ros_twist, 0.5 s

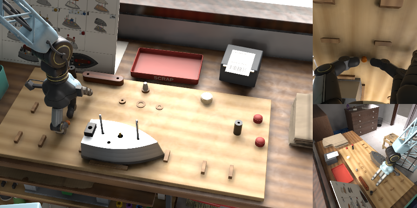R 612 -120 26, -1 0 -100, 96 -29 -1, 26, tips 0 -26 158, 30 125 157, 0 23 160, -30 125 157. Base. Camera -401 -324 1088, 71 -5 -71, -8 -100 -2

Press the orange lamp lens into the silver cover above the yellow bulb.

twist: {linear: {x: 0.000, y: 0.000, z: 0.000}, angular: {x: 0.00, y: 0.00, z: 0.00}}
gripper: {position: 0.012}
thumb: {thumb_x: 0.000, thumb_y: 0.011, thumb_z: 0.000}
index: {index_x: 0.000, index_y: 0.000, index_z: 0.000}
middle: {middle_x: 0.000, middle_y: -0.017, middle_z: -0.001}
ring: {ring_x: 0.000, ring_y: 0.000, ring_z: 0.000}
cmd_vel: {linear: {x: 0.000, y: 0.000}, angular: {z: 0.000}}
